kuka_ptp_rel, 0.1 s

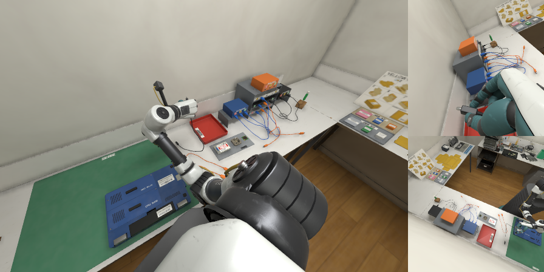R joints 21 6 105 -64 -96 126, 454 -432 376, 67 -60 -44, -65 -76 3, 1, tips 16 36 124, 17 58 125, 7 46 63, -10 43 56, -22 42 50. Torso joints 448. Base. Head -50 48. Camera 42 -64 748, 43 -51 -75, -77 -64 0

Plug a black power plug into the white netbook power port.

PTP_REL {A1 1.66, A2 -0.33, A3 1.19, A4 -1.41, A5 -0.49, A6 -1.57}
GRIP(0.0)
